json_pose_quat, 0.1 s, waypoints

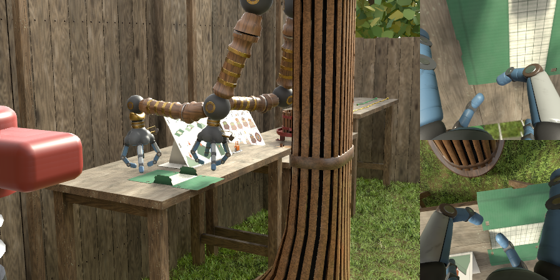R 390 52 65, 9 6 -99, 83 54 11, 46, tips 0 -33 163, 146 0 157, 0 32 163, -146 0 157. L 647 212 64, -5 -3 -100, -84 -54 6, 46, tips 0 33 163, 147 0 157, 0 -33 163, -146 0 157. Base. Camera -731 2265 615, 44 -88 -17, -89 -45 -1
{"right": {"position": [0.390, 0.052, 0.065], "rotation": [0.028, 0.475, 0.878, 0.048], "gripper": 0.046, "thumb": [0.000, -0.033, 0.163], "index": [0.146, 0.000, 0.157], "middle": [0.000, 0.032, 0.163], "ring": [-0.146, 0.000, 0.157]}, "left": {"position": [0.647, 0.212, 0.064], "rotation": [0.027, 0.878, -0.477, -0.015], "gripper": 0.046, "thumb": [0.000, 0.033, 0.163], "index": [0.147, 0.000, 0.157], "middle": [0.000, -0.033, 0.163], "ring": [-0.146, 0.000, 0.157]}, "base": [0.000, 0.000, 0.000]}

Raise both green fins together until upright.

{"right": {"position": [0.379, 0.061, 0.064], "rotation": [0.028, 0.512, 0.857, 0.043], "gripper": 0.047, "thumb": [0.000, -0.033, 0.164], "middle": [0.000, 0.033, 0.163]}, "left": {"position": [0.658, 0.204, 0.064], "rotation": [0.022, 0.857, -0.515, -0.012], "thumb": [0.000, 0.032, 0.163], "index": [0.147, 0.000, 0.156]}, "base": [0.000, -0.001, 0.000]}
